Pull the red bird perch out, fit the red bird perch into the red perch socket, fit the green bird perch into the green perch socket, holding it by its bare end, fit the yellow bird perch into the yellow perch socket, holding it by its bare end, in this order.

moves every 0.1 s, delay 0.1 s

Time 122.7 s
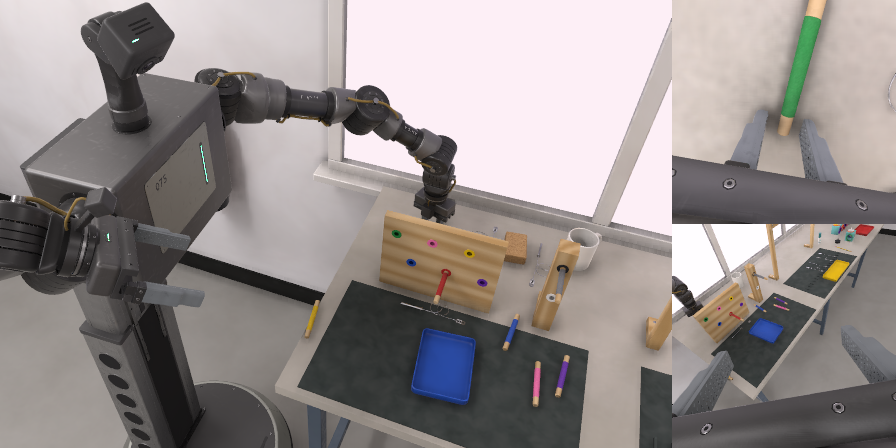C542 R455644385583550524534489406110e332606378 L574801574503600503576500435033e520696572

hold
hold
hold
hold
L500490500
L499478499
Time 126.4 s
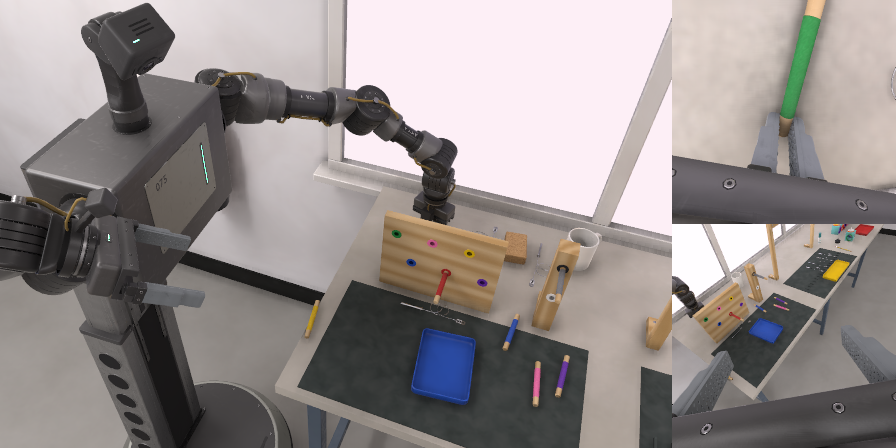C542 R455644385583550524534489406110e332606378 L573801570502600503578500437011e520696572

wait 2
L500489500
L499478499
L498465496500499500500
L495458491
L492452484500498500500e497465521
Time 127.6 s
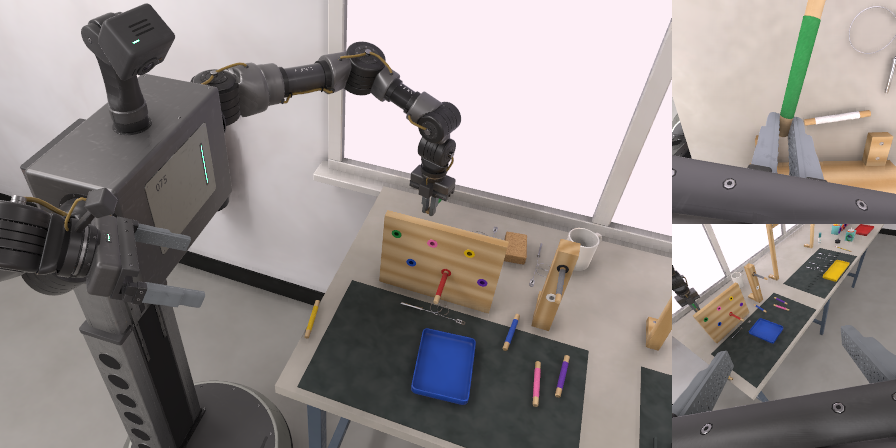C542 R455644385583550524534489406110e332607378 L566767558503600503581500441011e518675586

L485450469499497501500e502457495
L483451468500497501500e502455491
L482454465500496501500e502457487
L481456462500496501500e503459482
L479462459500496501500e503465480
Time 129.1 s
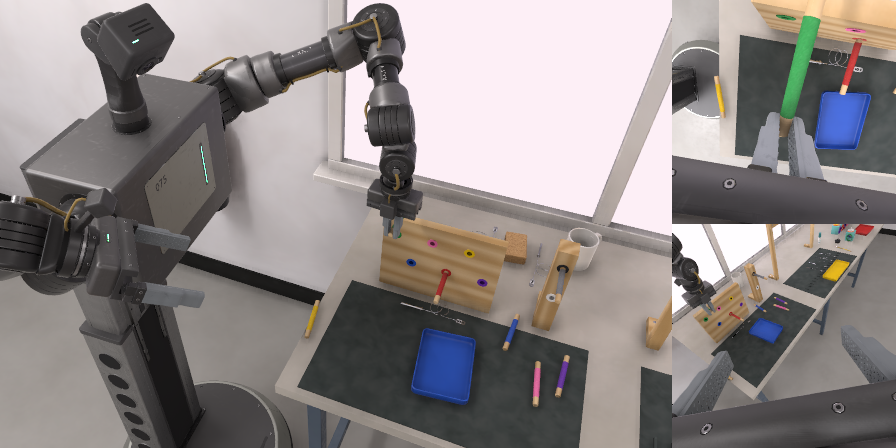C542 R455644385583550524534489406110e333606378 L533732494502600503590500457011e525637549

L487549481499496500500e512540478
L495549498499496500500
L501542510499497500500
L505526518
L505510518
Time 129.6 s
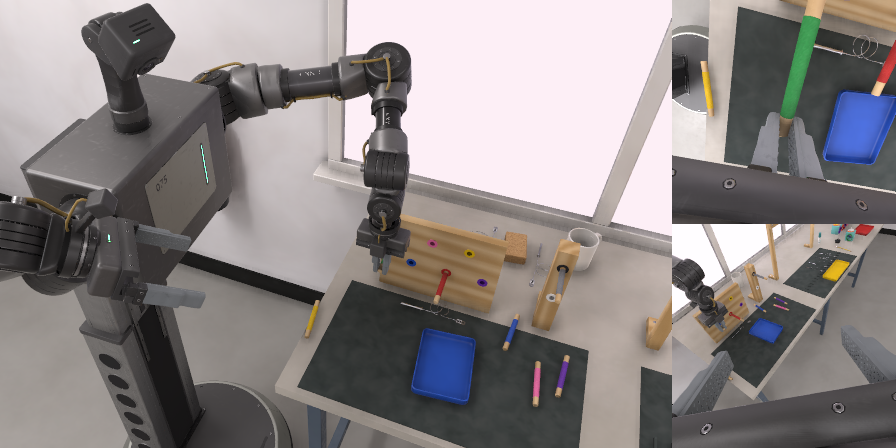C542 R455644385583550524534489406110e332606378 L529754489501600502593500463011e530654540

L503501512
hold
L500500500501500500500
hold
hold
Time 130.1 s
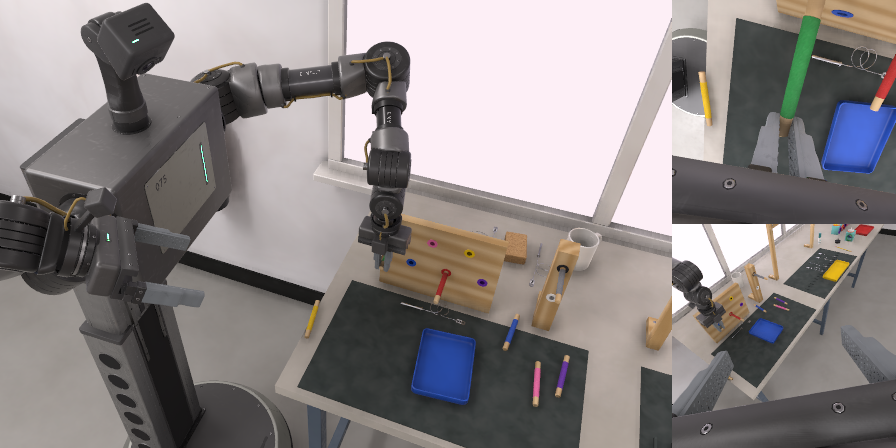C542 R455644385583550524534489406110e332606378 L530755493501600503593500463011e530656544

L501500504
L501499507501500500500
L502499508
L502500506
L502500504
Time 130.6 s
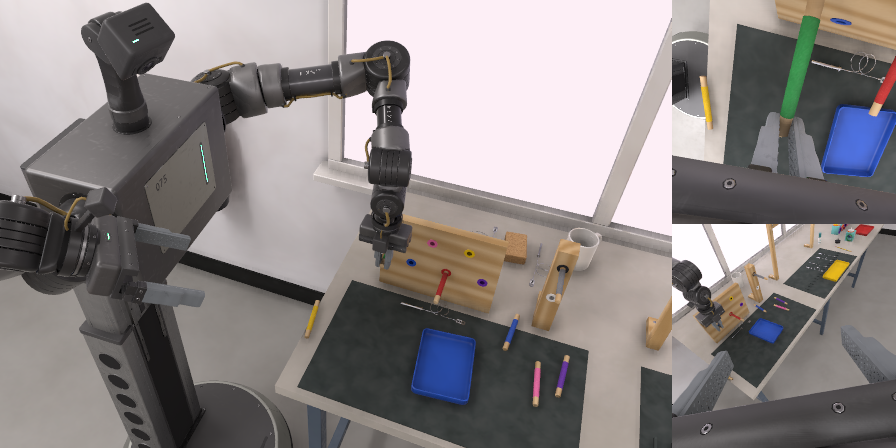C542 R455644385583550524534489406110e332606378 L531755495501600503593500463011e530655545

hold
hold
hold
L501500503
L502500506
L503500508
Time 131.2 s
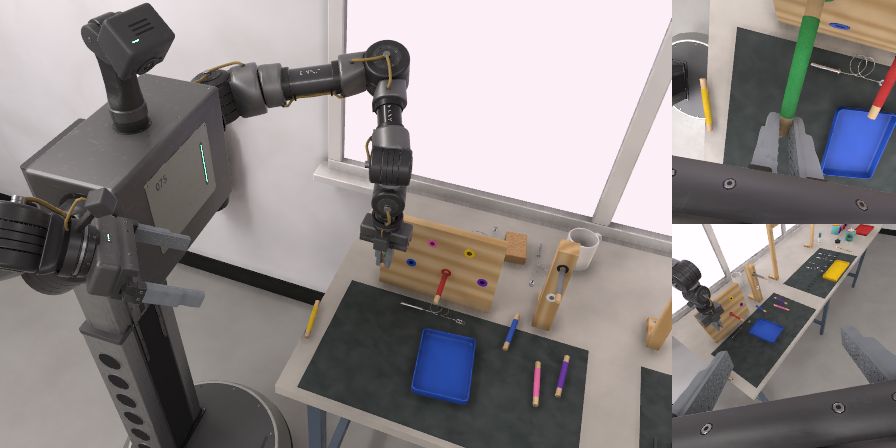C542 R455644385583550524534489406110e332606378 L531755496501600504593500463011e529656547

L503500508
L503500506
hold
hold
L501501502
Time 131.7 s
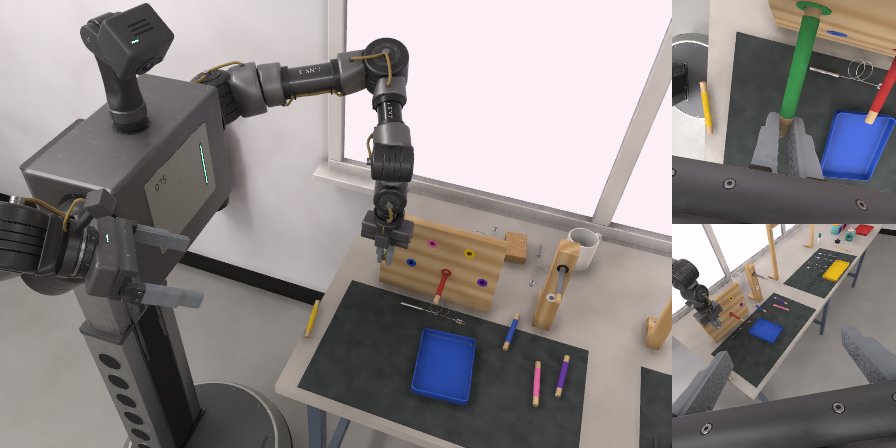C542 R455644385583550524534489406110e332606378 L532755498501600503593500463011e529656549

L500501500501501500523
hold
hold
hold
hold
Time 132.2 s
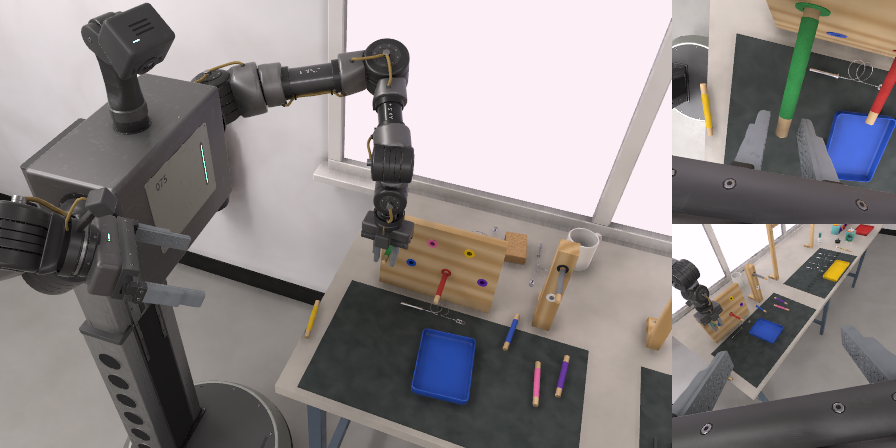C542 R455644385583550524534489406110e333606378 L532755498501600504593501462034e529656548

hold
L499498499
L497494494
L493489487
L484490478500499500500e500490478
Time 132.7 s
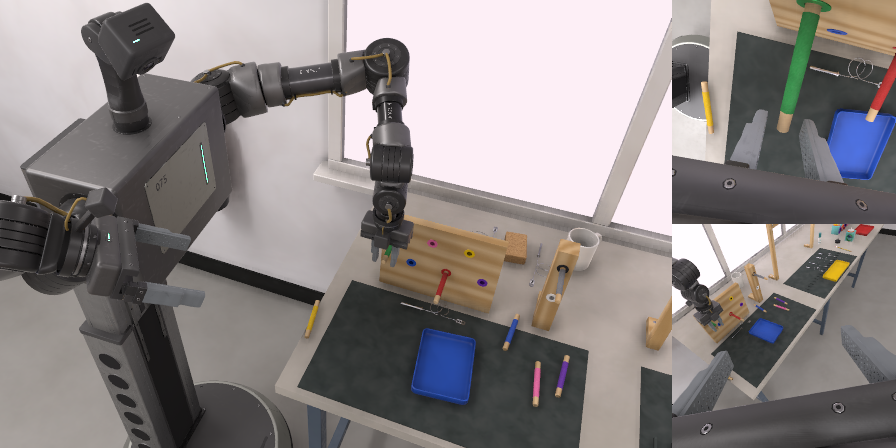C542 R455644385583550524534489406110e333606378 L531754497501600504593501462034e529655548

L475496472500498500500
L465508472500497500500
L459519476500496500500
L456526485500495500500
L456530493500495500500
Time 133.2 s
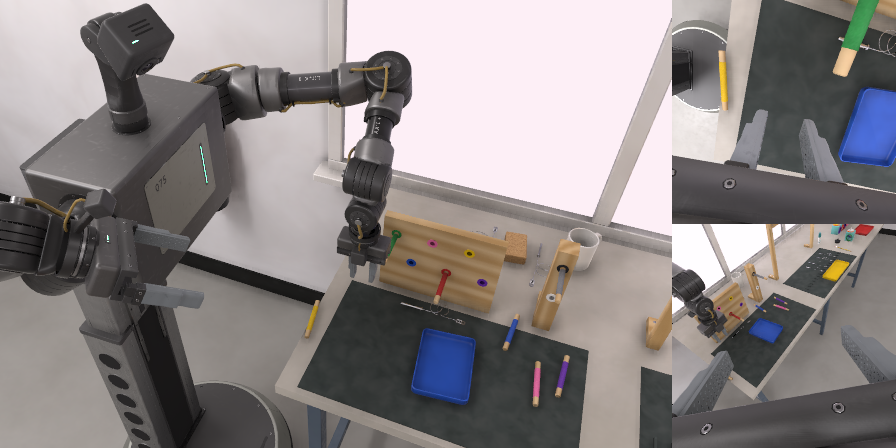C542 R455644385583550524534489406110e332606378 L516757485501600504594500467034e530656534

L457532501500495500500
L457532505499494500500e499531482
L459531509499494500500e497532484
L463529511500495500500e498529486
L472523510500497500500
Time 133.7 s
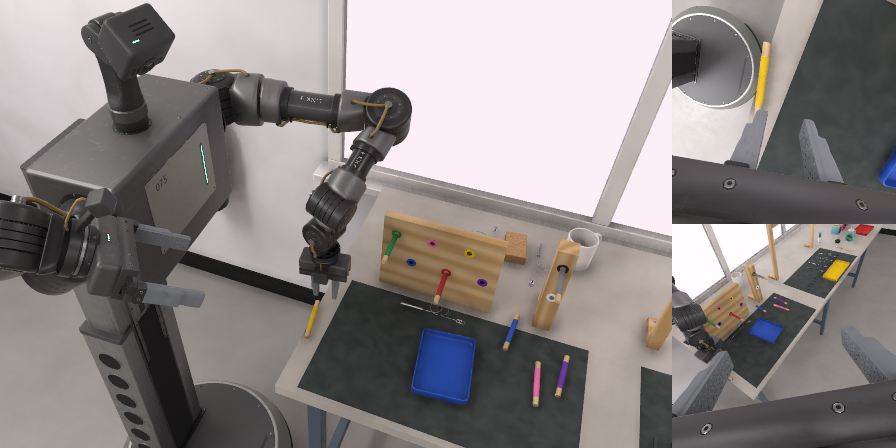C542 R455644385583550524534489406110e332607378 L495773486501600504597500476034e529671523

L481516507500498500500
L490508504
L496503502500499501500
hold
L500500500
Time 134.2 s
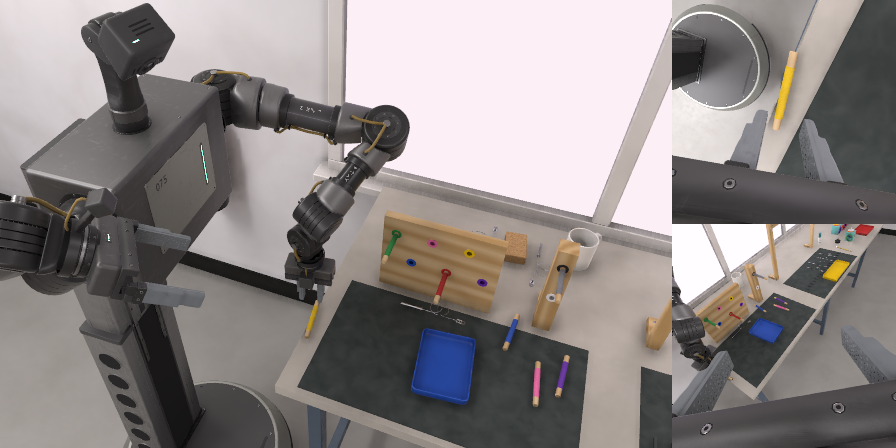C542 R455644385583550524534489406110e332606378 L488778489500600504598500479034e528679520

hold
L499504497
L498511490
L496521481500500499500
L494531471
L493537471
